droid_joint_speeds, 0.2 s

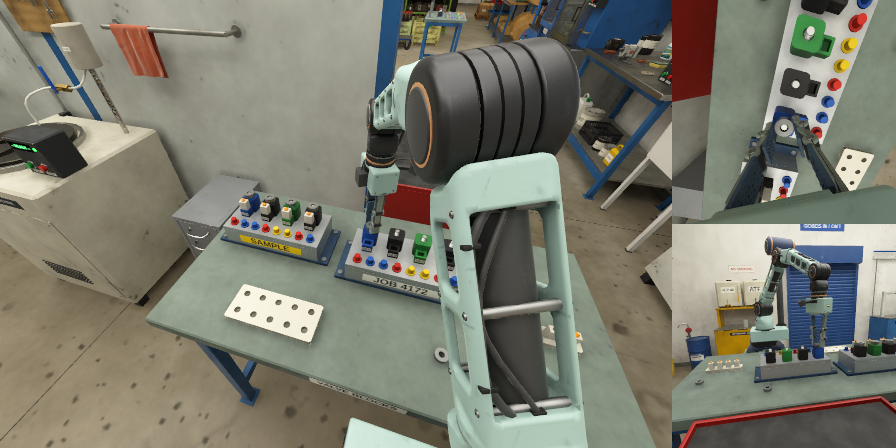R joints -33 33 -14 85 9 63 78, 531 217 145, -1 0 -100, -87 -49 1, 29. Torso joints 399. Base. Head 17 44. Camera -1 159 639, 69 21 -69, 29 -96 0

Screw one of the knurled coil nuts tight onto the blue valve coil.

[0.00, 0.00, 0.01, 0.00, 0.00, 0.00, -0.03, 0.70, 0.000, 0.000, 0.000, 0.00, 0.00, 0.00]
